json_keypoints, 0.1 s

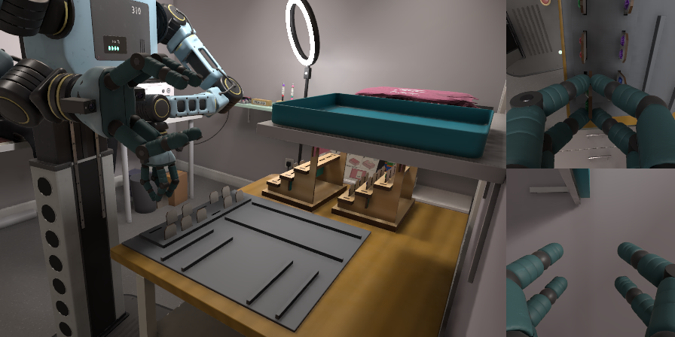R 552 -391 403, 99 14 -1, 1 0 100, 48, tips 18 -32 131, 19 32 131, -19 32 131, -19 -32 131. L 247 -46 109, 11 -3 -99, 98 -18 11, 0, tips 19 7 130, 19 -7 130, -19 -7 131, -19 7 131. Base. Camera 785 -735 470, -36 88 -31, 92 40 5
{"right": {"points": [433.0, -407.5, 403.3, 551.6, -390.5, 368.8, 552.0, -390.7, 436.6], "thumb": [18.5, -32.1, 131.2], "index": [18.6, 32.0, 131.0], "middle": [-18.6, 32.0, 130.7], "ring": [-18.6, -31.5, 130.9]}, "left": {"points": [233.8, -42.5, 227.9, 256.5, -47.9, 109.7, 236.9, -44.3, 107.5], "thumb": [18.7, 6.6, 130.1], "index": [18.6, -7.4, 130.0], "middle": [-18.6, -7.1, 130.7], "ring": [-18.6, 6.9, 130.6]}, "base": [0.0, 0.0, 0.000]}

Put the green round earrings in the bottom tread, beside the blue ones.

{"right": {"points": [433.2, -407.0, 403.4, 551.8, -389.9, 368.8, 552.2, -390.3, 436.8], "thumb": [18.5, -32.3, 131.3], "index": [18.6, 31.9, 131.0], "middle": [-18.6, 32.7, 130.7], "ring": [-18.6, -31.6, 131.0]}, "left": {"points": [267.1, 11.6, 232.9, 287.0, 5.4, 114.3, 267.5, 9.4, 112.5], "thumb": [18.7, -2.5, 125.8], "index": [18.6, 5.7, 123.1], "middle": [-18.6, 8.1, 122.6], "ring": [-18.6, -8.4, 123.1]}, "base": [0.1, -0.1, 0.000]}
